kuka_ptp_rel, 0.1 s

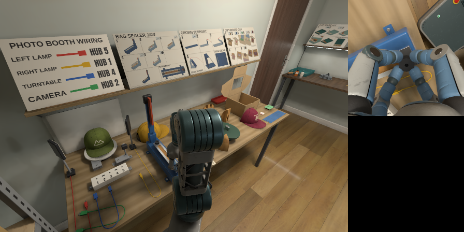R joints 69 -25 -8 139 0 49 -136, 291 -320 112, 0 1 -100, -3 100 1, 22, tips 0 -20 157, 22 0 157, 0 21 157, -20 0 157. Torso joints 537. Base. Head -52 33. Camera -6 92 750, 51 -66 -55, -79 -61 0

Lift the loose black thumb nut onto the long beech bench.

PTP_REL {A1 -0.01, A2 0.02, A3 0.07, A4 -0.04, A5 0.00, A6 -0.01, A7 0.00}
GRIP(7.3)
